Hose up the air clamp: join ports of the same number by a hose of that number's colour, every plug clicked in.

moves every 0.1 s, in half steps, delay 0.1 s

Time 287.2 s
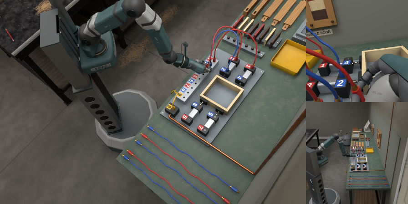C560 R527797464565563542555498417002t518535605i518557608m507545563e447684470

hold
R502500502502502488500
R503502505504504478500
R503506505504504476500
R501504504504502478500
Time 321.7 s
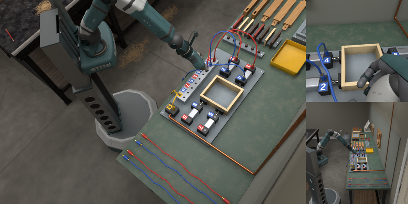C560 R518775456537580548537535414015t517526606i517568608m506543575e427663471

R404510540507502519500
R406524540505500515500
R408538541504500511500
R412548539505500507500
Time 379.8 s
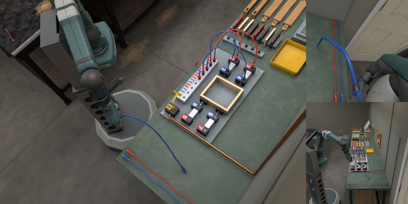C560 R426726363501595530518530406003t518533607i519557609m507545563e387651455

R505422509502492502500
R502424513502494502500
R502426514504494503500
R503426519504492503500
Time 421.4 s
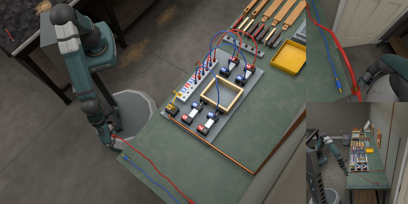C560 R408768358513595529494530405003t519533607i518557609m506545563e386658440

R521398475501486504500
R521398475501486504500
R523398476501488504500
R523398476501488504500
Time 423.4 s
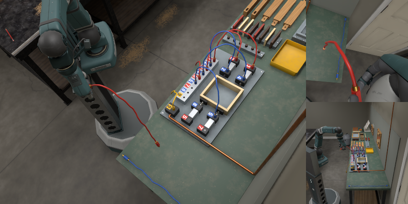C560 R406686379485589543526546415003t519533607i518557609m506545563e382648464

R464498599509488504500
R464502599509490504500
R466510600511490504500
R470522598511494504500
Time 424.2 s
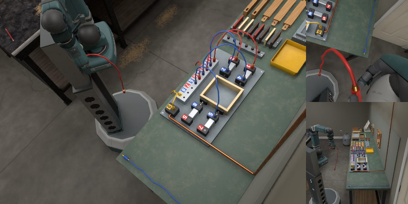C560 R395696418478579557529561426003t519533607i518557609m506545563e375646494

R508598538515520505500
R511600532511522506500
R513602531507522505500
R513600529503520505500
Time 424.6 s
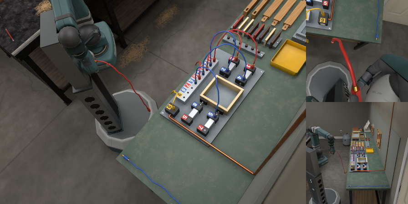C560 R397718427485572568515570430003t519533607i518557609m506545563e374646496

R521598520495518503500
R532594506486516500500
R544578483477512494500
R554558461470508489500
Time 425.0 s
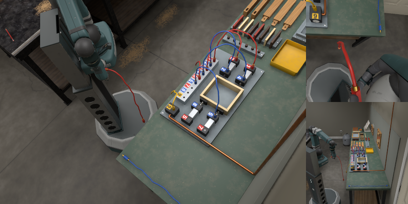C560 R405741429494576564505564424003t519533607i518557609m506545563e374646493

R561536444464506484500
R565522432465504482500
R565516428465502482500
R568514427465504480500
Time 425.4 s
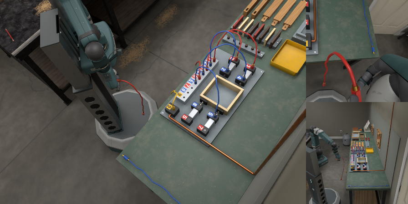C560 R417748417504588546508546412003t519533607i518557609m506545563e375645489

R567514429465504478500
R565516430468504476500
R565516428468506476500t500522485i505478483
R565516428468506474500
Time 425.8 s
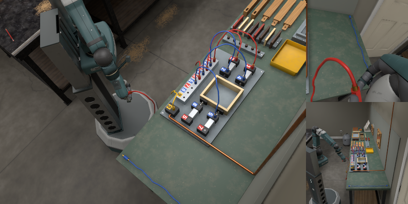C560 R431752401519595524510523403003t519533607i518557609m506545563e379645480

R563516430470506474500
R565516430470506474500
R571520433472504473500
R576526438476502473500
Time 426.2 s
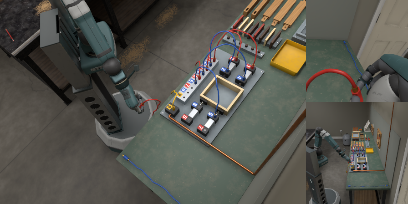C560 R448757384540592501508498400002t515534607i519558610m506545563e389648464

R582530448480500476500
R587532458485498479500
R588536471491496482500t505521486i505477481
R591538480495496483500
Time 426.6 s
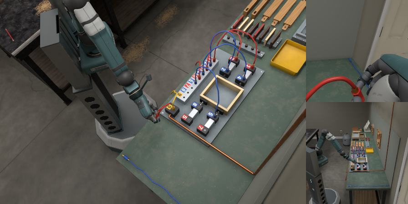C560 R467764374553584493508487401002t513535606i519558610m506545563e402656450

R592538486497494485500
R590538494500494488500t507519489i504479484
R590540498502494490500
R592540498502494490500
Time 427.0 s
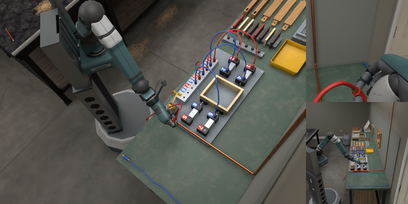C560 R487773373561579496511486402000t513536605i519556608m506545563e414666442

R592538498502494490500
R590538498504494491500
R586540499504496491500
R577540499504498491500
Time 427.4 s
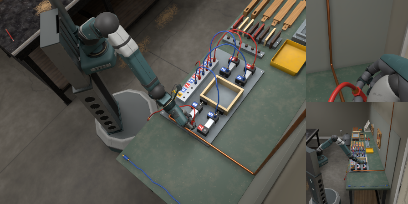C560 R504781373565576500514488402000t513536605i519556608m506545563e423675438

R557542498506500491500t508519489i504479484
R537542498508504491500
R516540499508506491500
R504534499508506491500
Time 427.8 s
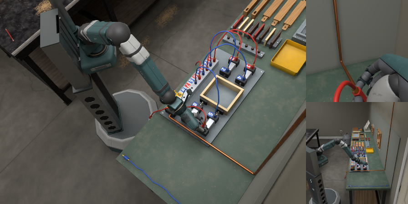C560 R516790373570571503513492401000t513536605i519556608m506545563e432687435

R500520500
hold
Rt509520489
hold
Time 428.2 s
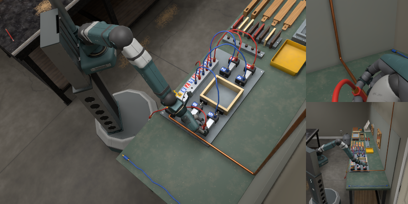C560 R516794373573569503510494401000t513536605i519556608m506545563e434691434

hold
hold
hold
R498500498
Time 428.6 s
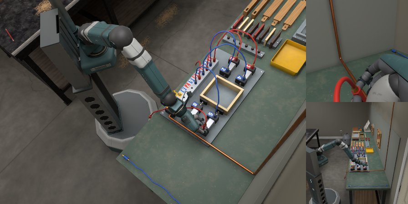C560 R516794373573569503510494401000t515535605i519556608m506545563e433691434

hold
hold
hold
hold
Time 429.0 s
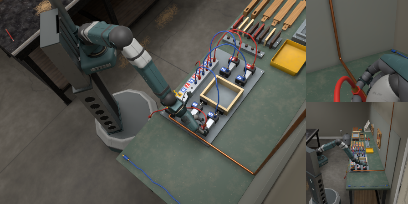C560 R516794373573569503510494401000t515535605i519556608m506545563e433691434

hold
R500512500505504497500
R500524500507506495500
R500518498
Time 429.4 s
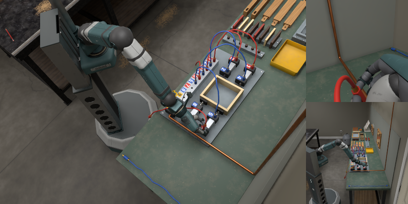C560 R516796373574567504508497400000t516535605i519556608m506545563e434693433

R500506498
R498500500t508520489i505479484
hold
hold
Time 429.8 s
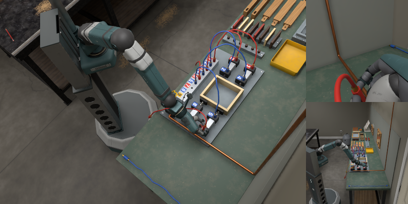C560 R516797373574567504508497400001t518535605i518556608m506545563e434693433

hold
hold
hold
hold
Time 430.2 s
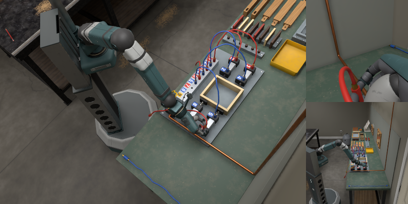C560 R516797373574567504508497400001t521535605i518556608m506545563e434693433

hold
Rt501520490
hold
hold
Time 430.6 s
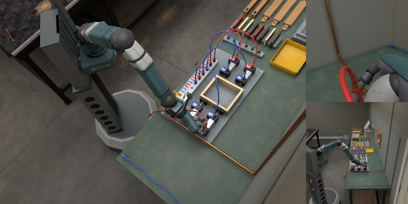C560 R516797373574567504508497400001t520535605i518556608m506545563e434693433

hold
hold
R502502498497502491500
R504504499495504485500
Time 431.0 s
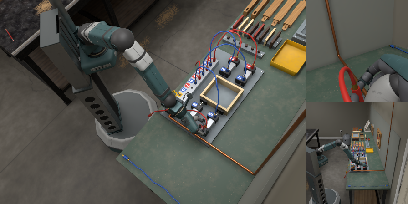C560 R516797372575566503508496400001t520534606i518556608m506545563e434693433

R502506498493504483500
R500504498493502484500
R500504500
R500506500
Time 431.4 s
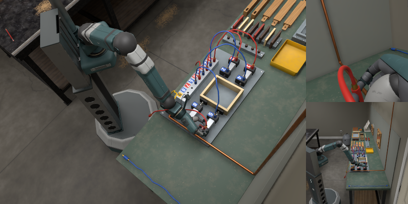C560 R517798372582557499505491401001t520534606i518556608m506545563e436697431

R500508500
R500510500
R500508500
hold
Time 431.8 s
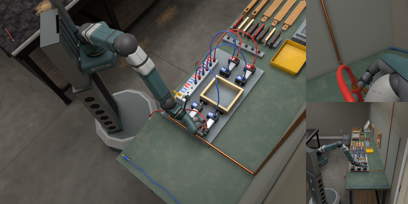C560 R517800372582557499505491401001t520534606i518556608m506545563e437700431

Ri506479483
hold
hold
R498506502
R495512503
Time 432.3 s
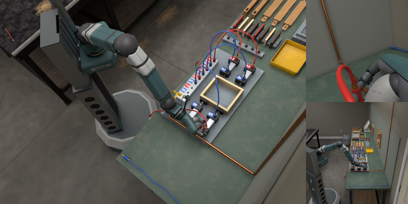C560 R517800372582557499505491401001t520535606i518556608m506545563e437700431

R493516505502502500500
R493520505
R493518505
hold
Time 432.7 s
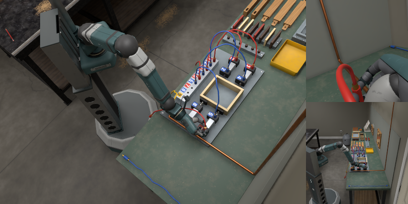C560 R516801372583556498505491401001t520535605i518556608m506545563e437701431

hold
Rt501519491i506478482
hold
Rt500515493i504482487
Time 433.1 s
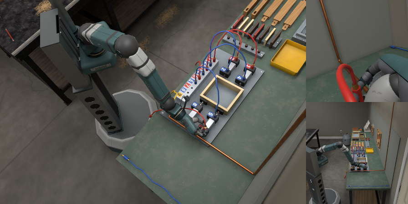C560 R516801372583556498505491401001t520535605i518556608m506545563e437701431

R498506502502500500500t500505498i501493496
R500500500t500499500i500501500
R498488500500500500500t500497501i499503500
R496478501t500495501i499505500
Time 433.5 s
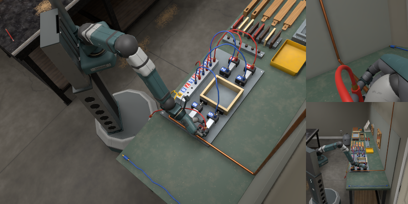C560 R516801372582557499504491400004t520533606i518559609m506545563e437700431

R496474501t499493501i499507499m500499505
R496482501t498495500m500498507
R500490500t498500499i500503499m500498508
Rm500500506
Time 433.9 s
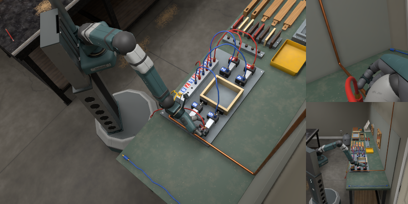C560 R515796372583556498504491401012t518527607i517565608m506543569e435696432

R500500502i500499500m500501504
Rm500501503
hold
hold
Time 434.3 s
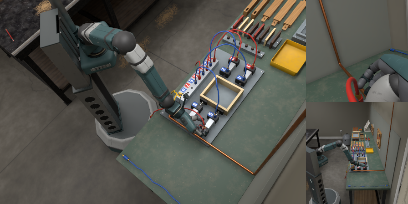C560 R515796373583556498504491401010t518529606i518565608m507543573e435696432

hold
Rt500500501
hold
hold
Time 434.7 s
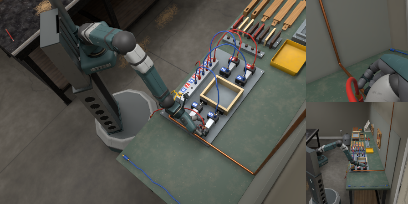C560 R515796373583556498504491401010t518529607i518564608m507543574e435696432

hold
Rt500505500i501495500
R498500498
Ri501495500
Ri500495500
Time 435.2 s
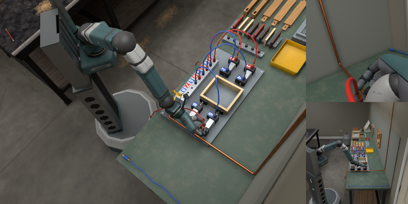C560 R515796372583556498504491401004t518533607i518560608m507543574e435696432

Rt500501500i500495500
Rt500497500i500495500
Ri501495500
R500502500t500502498i500498498
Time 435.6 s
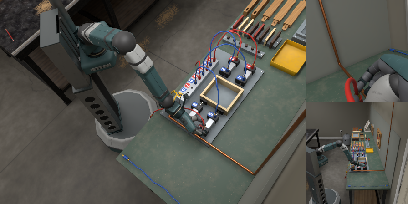C560 R515796372583556498504491401002t518532607i519555608m507544574e435696432

R502506502t501507496i501495496m500500497
R504510503t501509496i501494496
R506518503t500509496i501493496m500500497
R503526505t500510496i502491495m500500497
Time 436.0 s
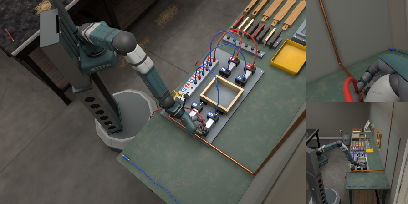C560 R516797373583556498504490401000t519535605i519554607m507544571e436698432

R501532504t500511496i502490495m500500497
R499538504t500512495i502488494m500500497
R499536504t499513495i501487493m500500497
Rt500514493i502485491m500500497
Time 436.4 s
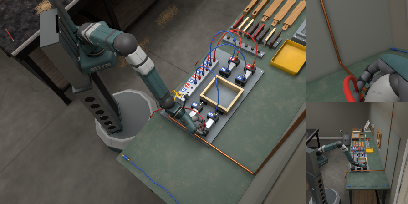C560 R516799373583555498505490401000t520537604i520554606m507544568e437700431

R499528506i502485492m500500497
Rm500500497
R499526506
R498514502502500500500t499508497i501492495m500500501
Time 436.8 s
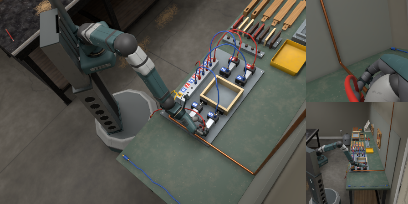C560 R516799373583555498505490401000t520537604i520554606m507544564e437700431

R496502499t498498501i499504500m500500506
R480494498500504498500t498491502i498512501m500501508
R457484501500504500500t498489503i498513501m500500507
R439470512505506507500t498489503i498511501m499500505
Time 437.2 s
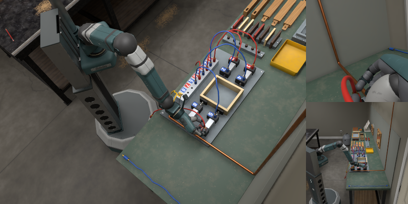C560 R512797373583556497503490401009t518530606i518564607m507544571e435696431

R429460524512506512500t499495501i499504501
R423454535517504519500t500499500
R417452542518504524500i500499500m500500501
R417452546520502524500t500501499
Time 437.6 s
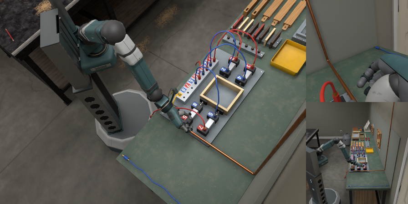C560 R497789378576564500500500400016t517525607i517568608m506543574e428683434

R419454547520502524500
R419454545522504524500
R417454544522504524500
R416460548522504524500
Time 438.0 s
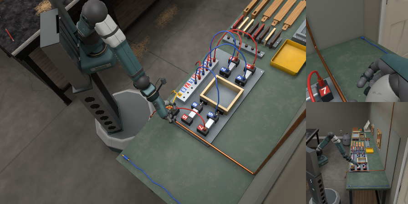C560 R478780388565576508496515401015t517526606i517568608m506543574e414664445

R414468550521504522500
R413484554519504520500
R415500556519502520500
R422516553521502522500
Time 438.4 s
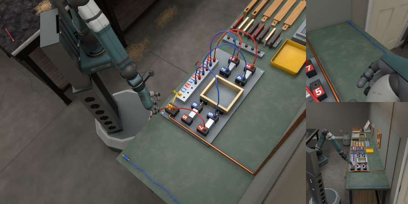C560 R457775402552583519489529405015t517526606i517568608m506543574e398652458

R428528552526502523500
R434536549528502525500
R439544546528502525500
R439554546528502523500
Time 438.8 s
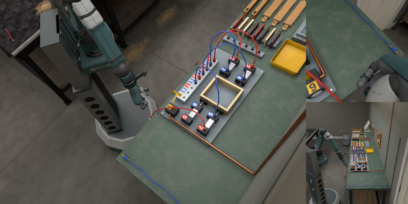C560 R442783413538586535481544412015t517526606i517568608m506543574e396651459

R439564546527502521500
R444574543523504518500
R449582538518504513500
R458592529
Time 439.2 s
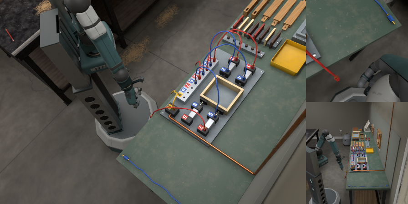C560 R431796423528583548473555421015t517526606i517568608m506543574e400655452

R470598523500502500500
R481600515492502497500
R490602508487500492500
R493594505480500486500
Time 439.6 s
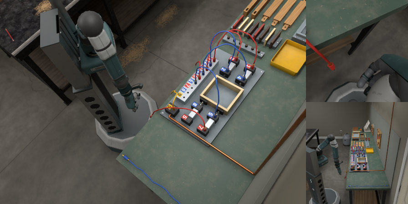C560 R425818427529583547472554421015t517526606i517568608m506543574e409668435

R495582503475500483500
R495566503471500481500
R497552504469502480500
R498534502471502481500
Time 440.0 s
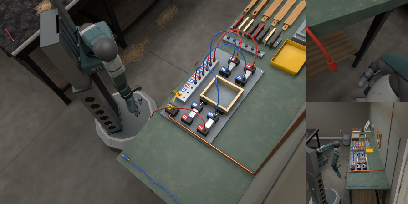C560 R425836428541587529479540411015t517526606i517568608m506543574e420696419

R498522502475500483500
R498512502478500486500
R498508502480500486500
R497506504482500487500
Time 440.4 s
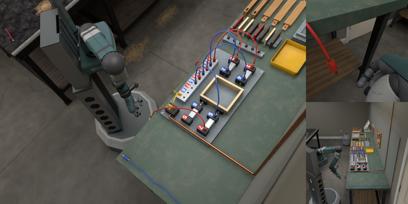C560 R425839428550585516482527405015t517526606i517568608m506543574e422708415

R500504502484500489500
R500502500489500492500
hold
hold
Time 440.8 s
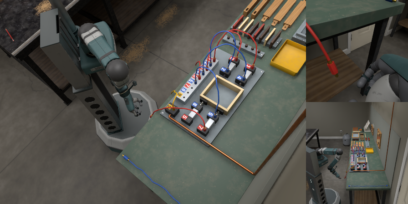C560 R425840428555583507484519403015t517526606i517568608m506543574e423718413

R500500500
R502500498
R513500482499496504500
R525500464499490508500
R538500448496486509500
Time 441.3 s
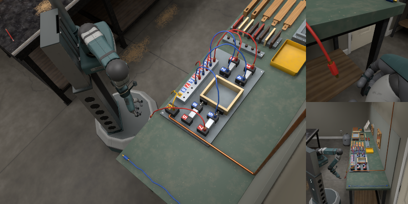C560 R426840426554584507485519403015t517526606i517568608m506543574e423717413

R545502443496484509500
R544506457497484508500
R542508479497486504500
R536510494500490502500
